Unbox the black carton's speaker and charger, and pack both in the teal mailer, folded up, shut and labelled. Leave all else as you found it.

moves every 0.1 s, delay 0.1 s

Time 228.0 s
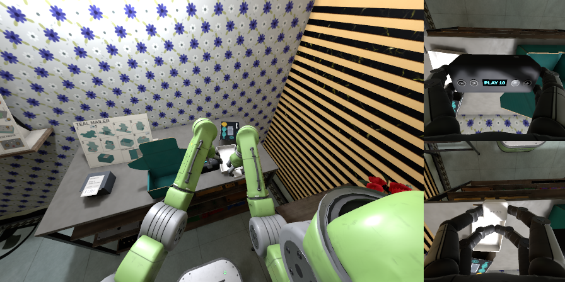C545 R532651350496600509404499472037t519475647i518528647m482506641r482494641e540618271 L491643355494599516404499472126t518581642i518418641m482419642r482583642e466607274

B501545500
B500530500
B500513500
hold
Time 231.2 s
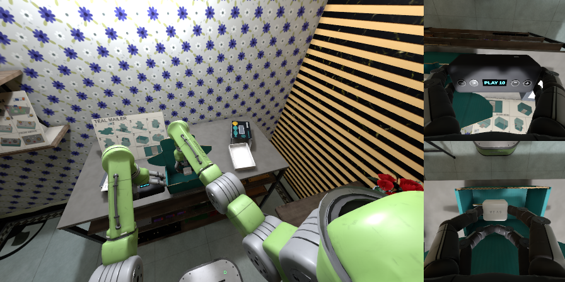C544 R468658360502600496404501471037t519475647i518528647m482506641r482494641e513605300 L428646328495598517404501471126t518581642i518418641m482419642r482582642e447618249

R496542499
R501542499
R502538499
R502530499
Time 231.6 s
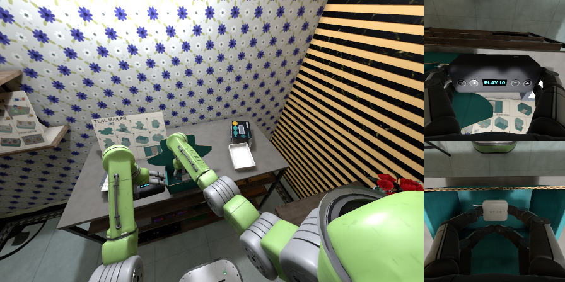C544 R465676360502600496404501471037t519475647i518528647m482506641r482494641e511611301 L428646328495598517404500470126t518581642i518418641m482419642r482582642e447618249

R502521499
R502515500
R502513499
R501508499
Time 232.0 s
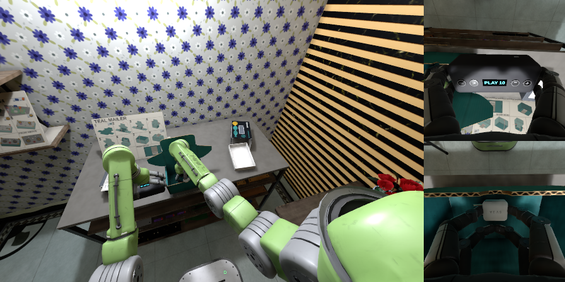C544 R465684360501600497404500471037t519475647i518528647m482506641r482494641e511615301 L428646328495598517404500470126t518581642i518418641m482419642r482582642e447618249

R501502499t500515496i500478493m500495498r500505498
Rt500505499i500492499m500498500r500502500
Rt500499500i500501500m500501500r500499500
Rt500499500m500501500r500499500
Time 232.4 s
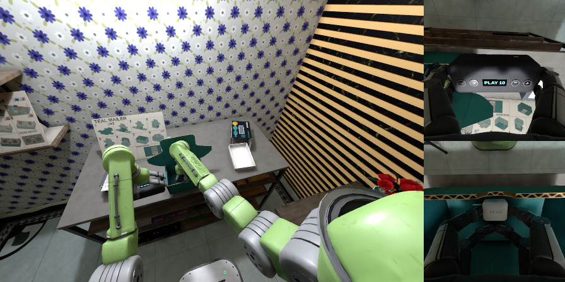C544 R465686360501600497404500471038t519475647i518529647m482507641r482494642e511616301 L428646328495598517404500470126t518581642i518418641m482419642r482582642e447618249

R501500499t500498500i500502500m500502500r500498500
Rt500498500i500502500m500502500r500498500
Rt500494499i500505499m500509501r500491501
Rt500488500i500510500m500522504r500478504 Li500529509r500473508
Ri500508500m500523504r500477504
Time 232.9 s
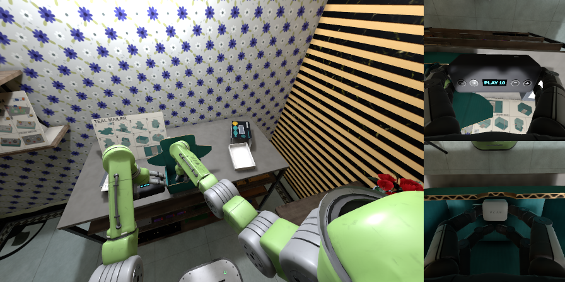C544 R465686360501600497404500471045t519471647i518532647m482510642r482490642e511616301 L428646328495598517404500470126t518581642i518418641m482419642r482582642e447618249

Rt500494500i500504500m500519503r500481503
Ri500499500m500511502r500489502
Rt500501500i500497500
R501496499t500502500
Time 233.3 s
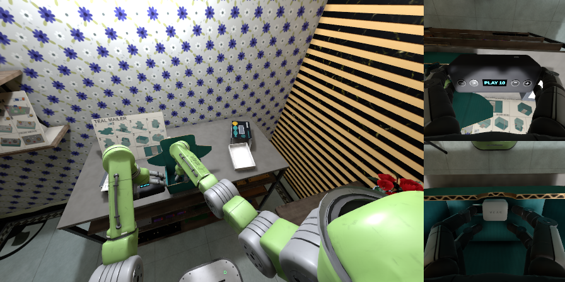C544 R465686360501600497404500471061t519462647i518539647m482533646r482467646e511616301 L428646328495598517404500470126t518581642i518418641m482419642r482582641e447618249

R501482499
R501467499r500499500
R501458499t500501500
R501458498
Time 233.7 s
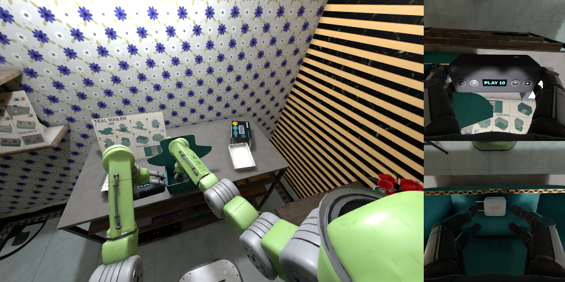C544 R465680360501600497404500471057t519463647i518537647m482535647r482465647e511614300 L428646328495598517404500470126t518581642i518418641m482419642r482582641e447618249

R501457499
R503460499t500503500i500497500m500497500r500503500
R510465500497504501500t500508500i500491500m500491500r500509500
R518471500495510502500t500512500i500488500m500488500r500512500
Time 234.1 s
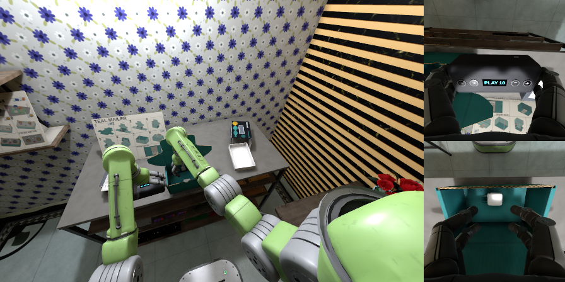C544 R465662360501600497404500471056t519464647i518536647m482535647r482465647e511607300 L428646328495598517404500470126t518581642i518418641m482419642r482582641e447618249

R522478500494515503500t500511500i500488500m500489500r500511500
R522482500493518503500t500505499i500492498m500493498r500507498
R521485501492519503500t500502500i500498500m500498500r500502500
R520485503491520504500t500503499i500495499m500496499r500505499 L502498501
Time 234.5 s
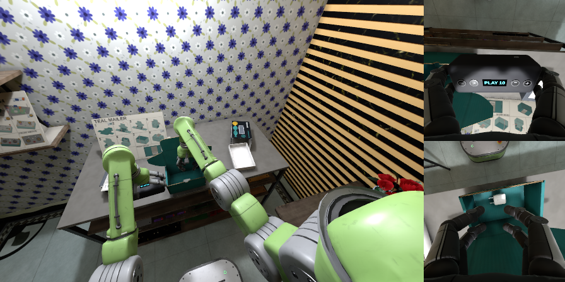C544 R473652360496599490401495490031t519476647i518524647m482523646r482477647e516601302 L428646328495598517404500470126t518581642i518418641m482419642r482582641e446618249

R521486504491521504500t500510498i500488497m500488497r500513497 L511499514
R523487505491521504500t500501500i500498500m500498500r500502500e516493509 L522500528499500500500
R524489507491521504500i500503501m500503501r500497501e517498510 L528500535
R525490509491521505500i500506502e517499510 L529500536499500500500
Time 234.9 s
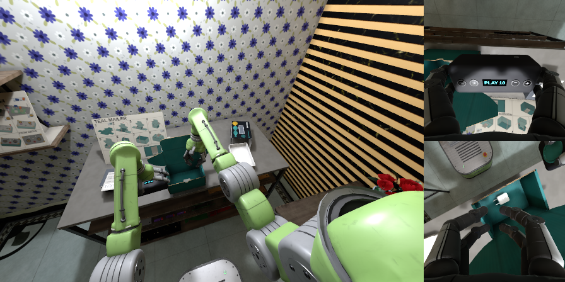C544 R481646362485597480403490521017t519482645i518516645m482515645r482485645e523595305 L432646334495599516404500470126t518581642i518418641m482419642r482582641e447617255

R525490510492522505500e517496510 L529499536
R524492510492522504500e517497510 L530500534500500500500
R523493510491521504500e517499511 L532501532e506495519
R523494511491521504500 L533503531500500499500
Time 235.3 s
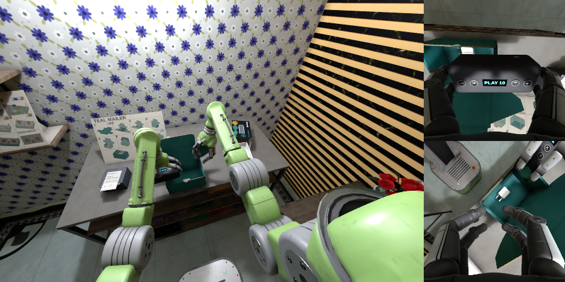C544 R490641366472593476415488552027t519478646i518521647m482522646r482478646e530593307 L444646349495599514405500470126t518581642i518418641m482419642r482582641e450613268

R523494512492522504500 L534504529
R523495513492522504500 L534505526500500500500
R521495515491521505500 L528504519500500500500
R518495517491521505500 L519502512
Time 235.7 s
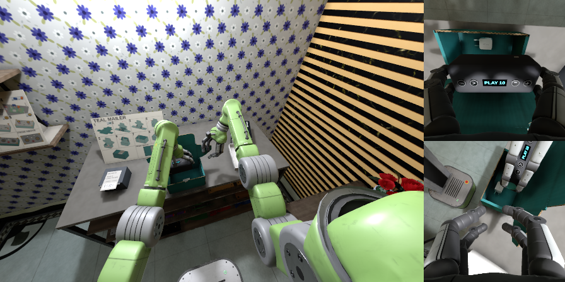C544 R500639371458587475437492577027t519478646i518522647m482522646r482478646e538591310 L458649361496599513405500470126t518582642i518418641m482419642r482582641e455608279

R513497518492522504500 L509500504
R508498522493521503500 L502499500
R500499532495514502500
R494500538497507501500
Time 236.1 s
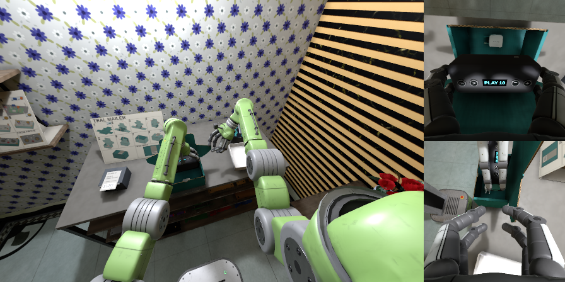C544 R505638380445581479464500593027t519478646i518522647m482522646r482478647e543588316 L463650365496599513405500470126t518581642i518418641m482419642r482582641e457606282

R494500528500503501500
hold
R499499499
hold
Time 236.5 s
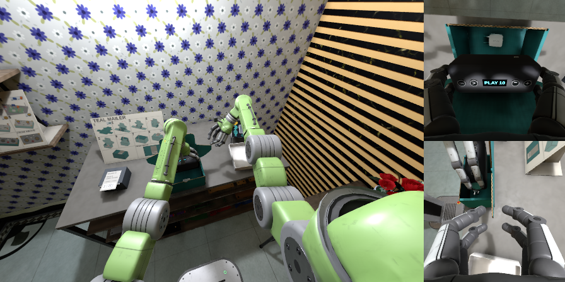C544 R504638392443579480470502595027t519478646i518522647m482522646r482478647e543584326 L463650365496599513405500470126t518581642i518418641m482419642r482582641e458606281

hold
hold
R498500498 L498499499
hold
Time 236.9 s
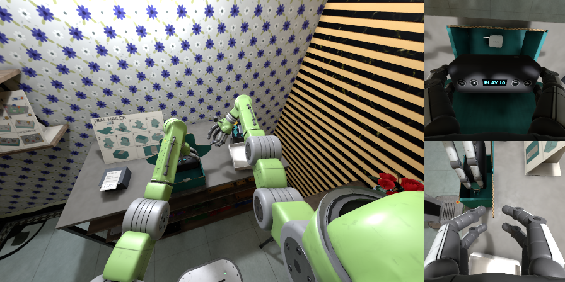C544 R504638392443580481470501595027t519478646i518522647m482522646r482478647e543585326 L463650365496599513405500470126t518581642i518418641m482419642r482582641e457607282

hold
R499498497
hold
hold
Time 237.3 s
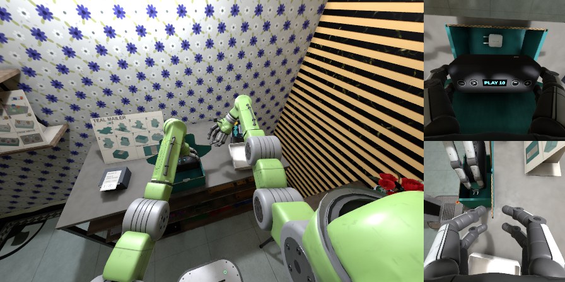C544 R503638392443580481470501595027t519478646i518522647m482522646r482478647e543585325 L463650365496599513405500470126t518581642i518418641m482419642r482582641e457607281

L498509500i500528509m500525508r500474509
L496521502
L496527503
L496525503
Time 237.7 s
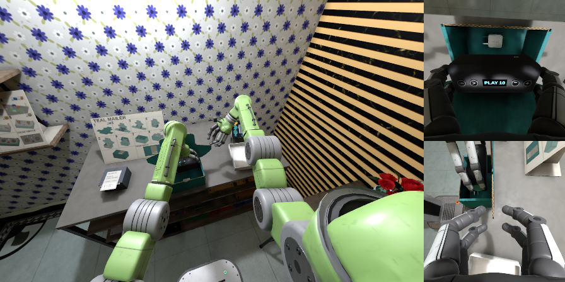C544 R503638392443580481470501595027t519478646i518522647m482522646r482478647e543585326 L462655366496599513404500470126t518582642i518418641m482419642r482583641e457609282

L497525503501501500500
L498525503
L498525502t500482507i500527509m500524508r500475509
L499524500
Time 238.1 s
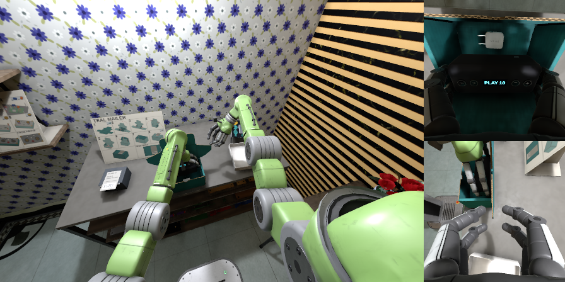C544 R503638392443580481470501595027t519478646i518522647m482522646r482478647e543585325 L461666368496599513404500471126t518582642i518418641m482419642r482583641e457613282

L499520499
L500515499
L500512498
L500511498
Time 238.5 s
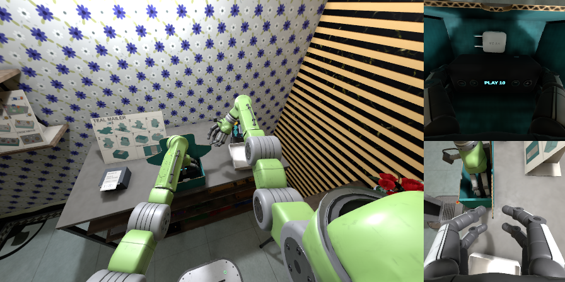C544 R503638392443580481470501595027t519478646i518522647m482522646r482478647e543585325 L461676368496599513404500471126t518582641i518418641m482419642r482583641e456616282

L500506498
L499502499t500486505i500520507m500517506r500481507
Lt500495502i500506503m500506503r500494503
Lt500501500i500499500m500499500r500501500
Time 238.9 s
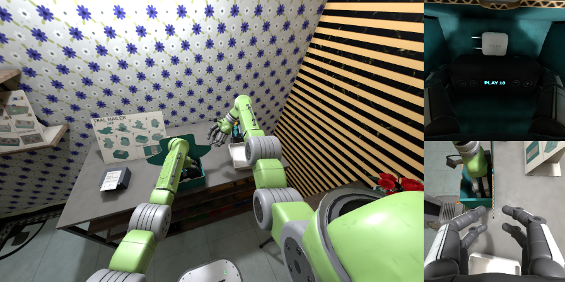C544 R503638392443580481470501595027t519478646i518522647m482522646r482478647e543585326 L461679369495599514404499471126t518582641i518418641m482419642r482583641e456617283

L499501498t500501499i500499499m500499499r500501499
R499499498 Lt500502499i500499499m500499499r500501499
Lt500501499i500499499m500499499r500501499
Lm500499499r500501499
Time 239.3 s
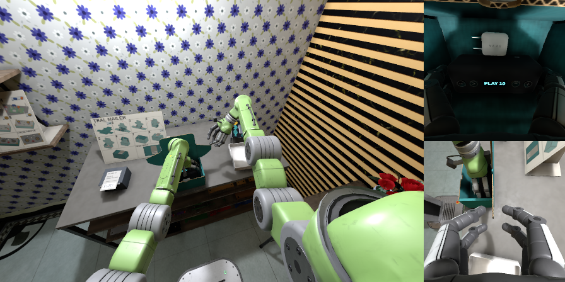C544 R503638392443580481470501595027t519478646i518522647m482522646r482478647e543585326 L461679368495599514404499471126t518585640i518415639m482416640r482586639e457617282

Lt500501499
L499497498
L500484498i500501500
L500470497
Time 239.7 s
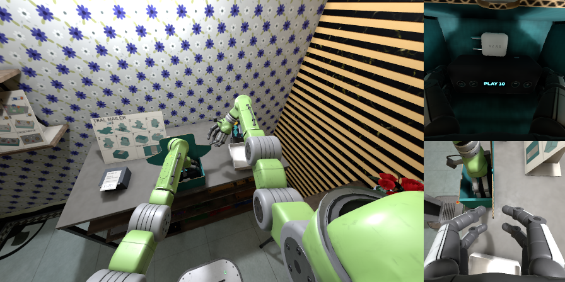C544 R503638392443580481470501595027t519478646i518522647m482522646r482478647e543585326 L461679368496599514404500471126t518586639i518414639m482415640r482586639e456617282

L500462497m500499499
L500463495t500499501i500500501m500501501r500498502
L501462489t500494505i500506505m500507505r500492506
L501463482499499499500t500490507i500509507m500510507r500488508
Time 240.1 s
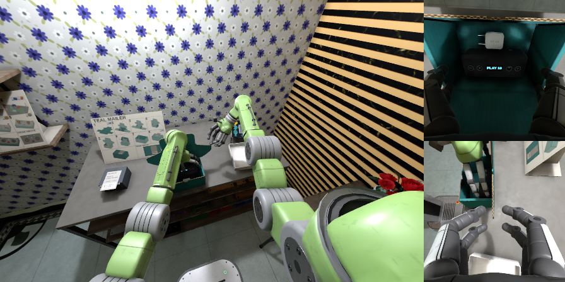C544 R503638392443580481470501595027t519478646i518522647m482522646r482478647e543585326 L461663367496599514404500471126t518585639i518415639m482415640r482586639e456613282

L494468479497493496500t500489506i500512506m500511506r500487506
L486476479495487493500t500490504i500514504m500513504r500485504
L482483481494483491500t500492502i500514502m500513502r500486501
L482485484493480490500i500511501m500512501r500488500
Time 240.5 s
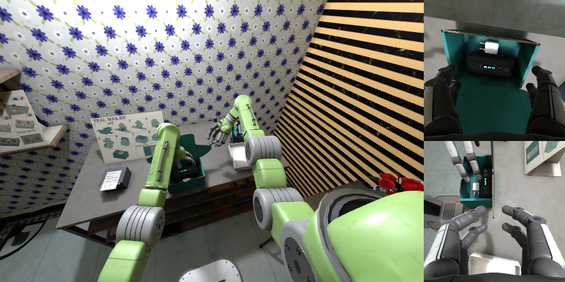C544 R503638392443580481470501595027t519478646i518522647m482522646r482478647e543585326 L458652359501599510409505459126t518573646i518429646m482429647r482569647e454608278

L481486486493479489500t500496500i500511500m500511500r500489500
L481487487493479489500t500495500i500511500m500510500r500489500
L479488487494480490500t500491500i500511500m500510500r500489500
L478489489494480490500t500490500i500511500m500510500r500489500
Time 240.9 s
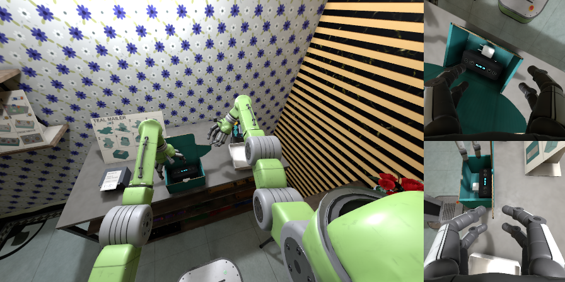C544 R503638392443580481470501595027t519478646i518522647m482522646r482478647e543585326 L451646353514599503427513433107t518566647i518443647m482443647r482555647e448602276

L477490491494480490500t500490500i500511500m500510500r500489500
L476491493493480489500t500491500i500511500m500510500r500489500e482489503
L475493495493480489500t500491500i500512500m500510500r500488500
L474494496494480490500t500491500i500512500m500511500r500488500
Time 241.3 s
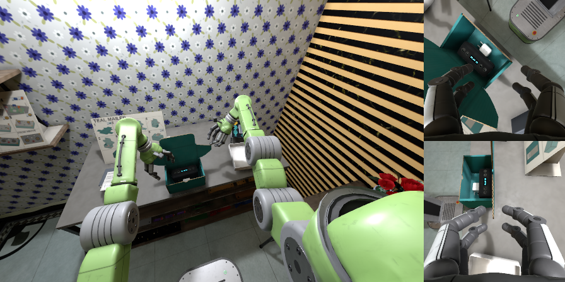C544 R503638392443580481470501595027t519478646i518522647m482522646r482478647e543585326 L442642350529596501452515414082t518553647i518456647m482455647r482542647e441597275

L474494496494480490500t500490500i500512500m500511500r500488500e480496502
L474494497494480490500t500490500i500512500m500512500r500488500
L474495498494480490500t500491500i500512500m500512500r500488500
L474494499494479490500t500489500i500506500m500512500r500494500
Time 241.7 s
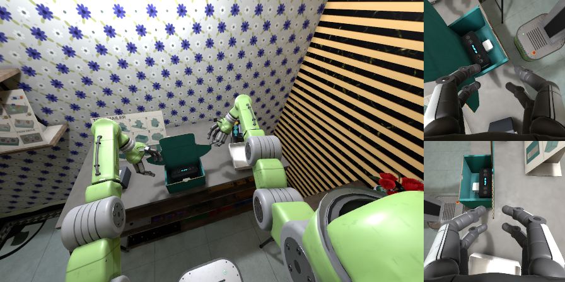C544 R503638392443580481470501595027t519478646i518522647m482522646r482478647e543585326 L431639350542591503481512403056t518541647i518470647m482467647r482529647e433593276

L475496501494479490500t500488500i500506500m500507500r500495500
L476496505495480490500t500488500i500504500m500505500
L479497510495480490500t500497499i500503499m500504499r500497499
L481499515495481491500t500495498i500510497m500510497r500491497
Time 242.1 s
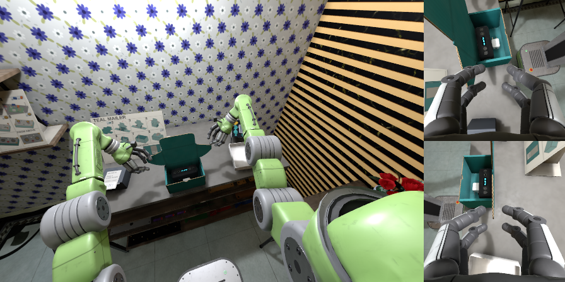C544 R503637392443580481470501595027t519478646i518522647m482522646r482478647e543585326 L421637352554584510512504401035t518528647i518477647m482477647r482522647e425589277

L481500527496487494500t500497500i500501500m500501500r500500499
L483501536498493497500t500496499i500504499m500504499r500496499
L489500526t500491498i500510497m500510497r500490497
L497500510t500499500i500497500m500497500r500503501
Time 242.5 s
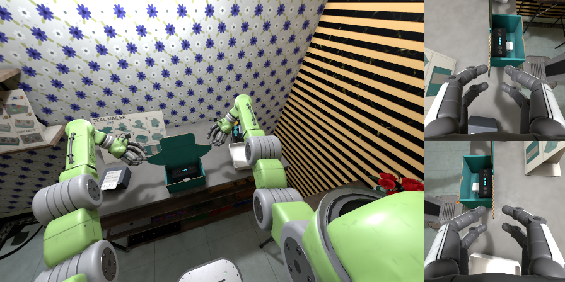C544 R503637392443580481470501595027t519478646i518522647m482522646r482478647e543585326 L414638364559579514528496404027t518524646i518481646m482482646r482518645e417585286

Lt500498500i500501500m500500499r500500501e501525500
Lt500502501i500492502m500491502r500509502
Lt500500501r500505501
Li500496501
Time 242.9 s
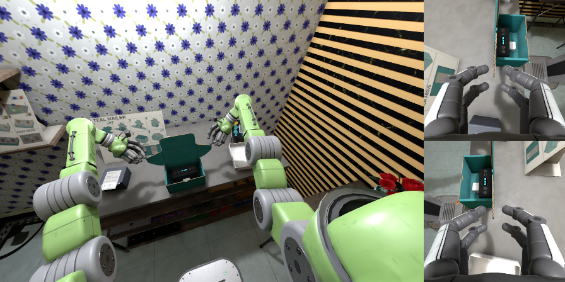C544 R503637392443580481470501595027t519478646i518522647m482522646r482478647e543585326 L414638365558580515529497404025t518522646i518481645m482481646r482519646e416584288

L501500499t500500501i500498501
L502500499
hold
hold
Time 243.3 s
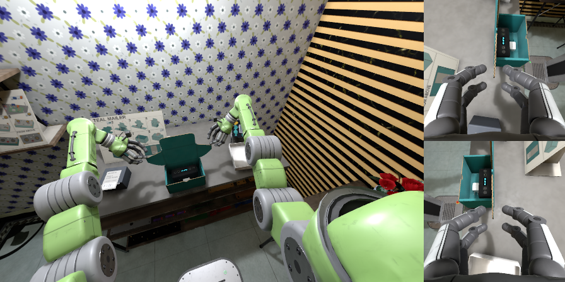C544 R503638392443580481470501595027t519478646i518522647m482522646r482478647e543585325 L414638365558580515528497404028t518522647i518478647m482478646r482522646e416584288

hold
hold
R496506497t500504500i500495500m500495500r500505500e500499503 L505505499t500494500i500505500m500504500r500496500e502509501
R491512495 L510512501
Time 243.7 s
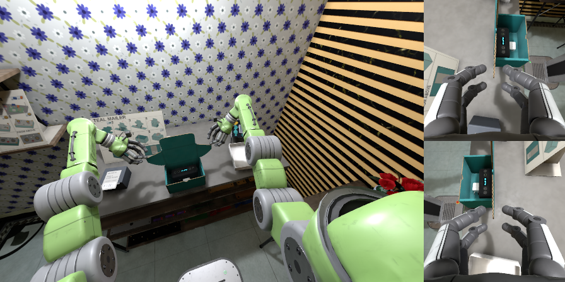C544 R503638392443580481470501595027t519478646i518522647m482522646r482478647e543585326 L414638365558580515529497404028t518522647i518478647m482478646r482522646e416584288

R488514493499501500500t500504500i500495500r500505500 L513516501501500500500i500505500m500505500r500496500
R488514493t500501500 L512514501i500502500m500501500r500499500
R488514494t500505498i500492497m500492497r500508497 L512515500t500495498i500507498m500507498r500494498
R490514494t500504500i500497500m500496500r500504500 L511514500t500497500i500502500m500502500r500499500
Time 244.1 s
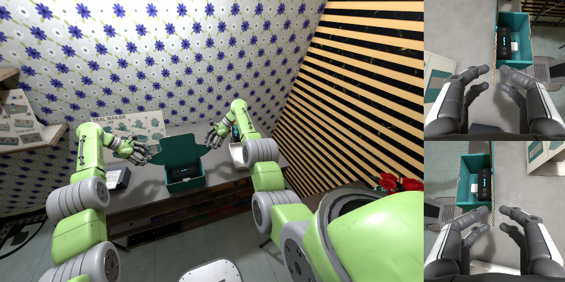C544 R498644390443580481471502596018t519482646i518516647m482517646r482483646e541587324 L419644366558580516528498404017t518516647i518483647m482482646r482518646e419589287

R493509495i500496501m500496501r500504501 L508509500t500495500i500505500m500504500r500496500
R497504496500501499500t500502501i500498501 L504503499500498500500i500503501m500502501r500498501
R500500493500507499500t500503501i500496501m500496501r500504501 L503499494500492500500t500495500i500504500m500504501r500497501
R502499488500514500500t500504501i500495500m500495500r500506500 L505498488500485500500t500495500i500505500m500504500r500496500
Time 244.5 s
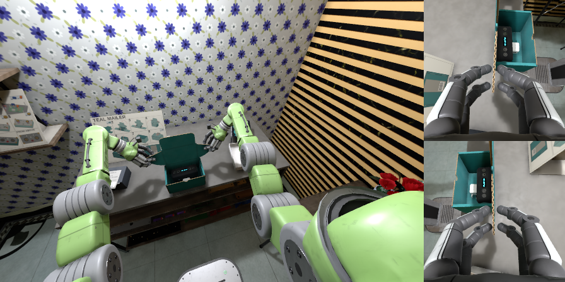C544 R496647388443580481471502596010t519486646i518512647m482513647r482488647e539590323 L421647366558580516529498404008t518511647i518487647m482486646r482515646e420593287

R503499483501518500500t500504500i500495500m500494499r500506499 L507498484500482501500t500495500i500505500m500505500r500496500
R502498482501519500500t500505500i500494500m500497500r500506500 L509498484500481501500t500496500i500505500m500501500r500495500
R500498483500519500500t500506500m500499500r500504500 L510499486500481500500t500501500i500500499
R498499485500518500500t500503499i500495498m500493498r500505498 L510499488500481499500i500500499r500495500
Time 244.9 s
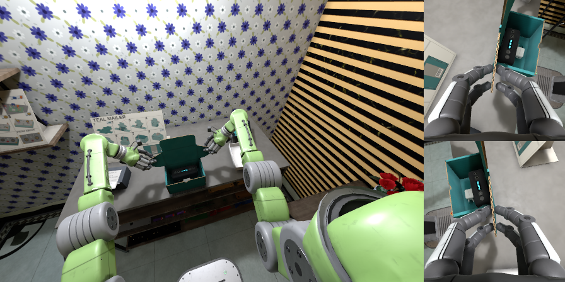C544 R496647383441580498498501600001t519491647i518507647m482510648r482494647e541597309 L424647361550581531555498416000t518507647i518491647m482487648r482510647e427600274

R496500486500518500500t500508496i500487493m500484493r500511494 L511500490500482500500t500500499r500495500
R495500486500519500500t500512492i500480488m500476487r500516490 L512500491500482500500t500494498i500506498m500508497r500496498
R494499485499519500500t500514493m500476487r500516491 L512500491500481500500t500489495i500514494m500516493r500490494
R493499485500518500500t500513493i500482490 L513500491500481500500t500485493i500521490m500523489r500485491
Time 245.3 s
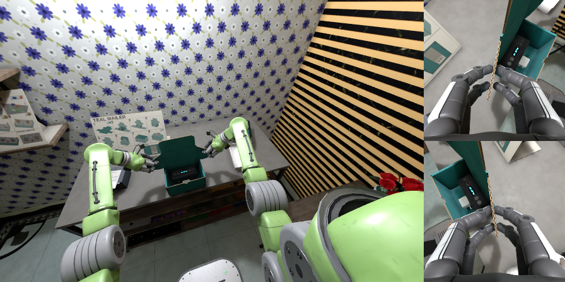C544 R495647378443581514526501597000t518492646i518506646m482509647r482496646e541602294 L428647358540581544575498434000t518507647i518492646m482487647r482504646e435605262

R491499486500518500500i500481490m500479489r500517491 L514499492500481500500t500486493i500521490r500486492
R490499486500519500500t500511494m500479489 L516500494501482500500m500519491
R489500486502519501500 L517501495502482501500m500517492r500485492
R488502486504518502500 L518502495504482501500r500484491
